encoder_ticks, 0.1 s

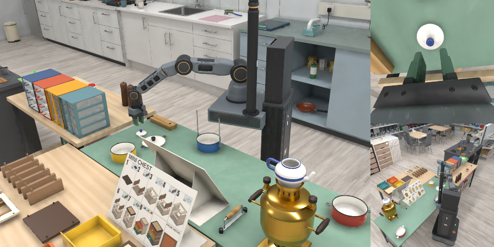R joints -24 74 50 0 56 -138, 616 245 803, -1 0 -100, 31 95 -1, 30. Torso joints 539. Base. Camera -593 1935 1816, 42 -79 -45, -90 -44 -6
1778,2895,2618,2047,2682,476,30,539,0,0,2048

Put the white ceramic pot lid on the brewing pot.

1773,2909,2609,2051,2673,473,30,539,0,0,2048
